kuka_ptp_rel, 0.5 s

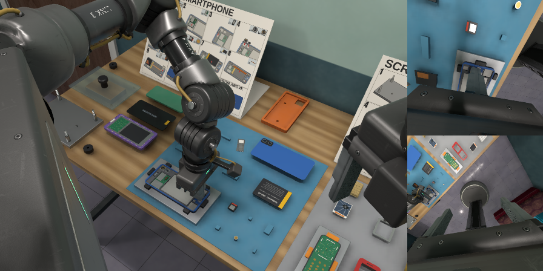R joints 129 17 -85 120 -84 41 -163, 375 -96 481, 0 0 -100, 0 -100 0, 110. L joints 80 43 -125 118 -55 -25 -80, 367 303 33, 0 0 -100, -86 -51 0, 0. Torso joints 829. Base. Camera 162 -170 787, 29 62 -73, 90 -43 -1

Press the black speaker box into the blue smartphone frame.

R: PTP_REL {A1 -0.10, A2 0.00, A3 -0.06, A4 0.01, A5 0.03, A6 -0.11, A7 -0.01}
L: PTP_REL {A1 0.46, A2 -2.52, A3 2.55, A4 -1.79, A5 -2.42, A6 2.30, A7 25.18}
L: GRIP(28.4)
